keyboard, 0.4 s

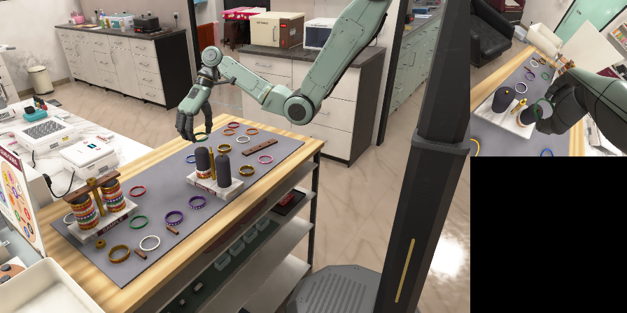R -163 520 1038, 0 100 1, -67 0 -74, 55, tips 19 13 149, 27 87 150, 5 87 150, -16 81 146. Base. Camera 723, -4 51 86, 100 7 0

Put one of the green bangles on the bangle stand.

> f9 s5 q2 x15
